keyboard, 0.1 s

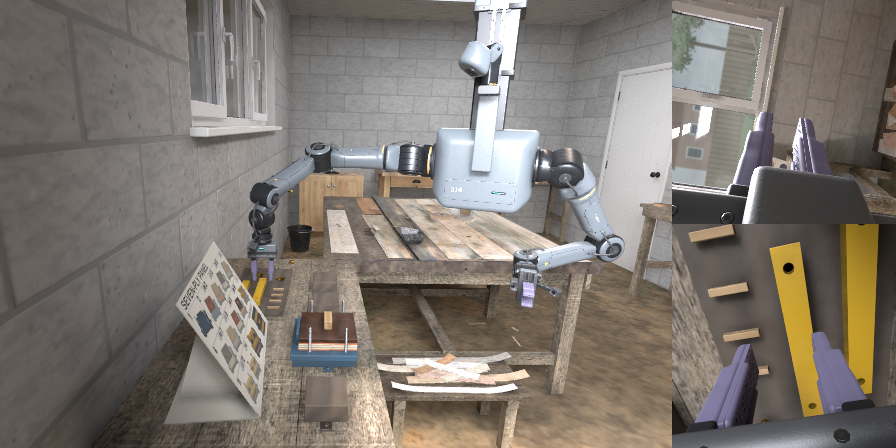R -241 513 1306, 0 100 0, -100 0 -5, 46. L 551 458 1042, -39 1 -92, 0 100 1, 20. Base. Camera 597, 1 24 97, 100 -3 0

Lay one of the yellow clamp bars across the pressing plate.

R> a5 f6 w5
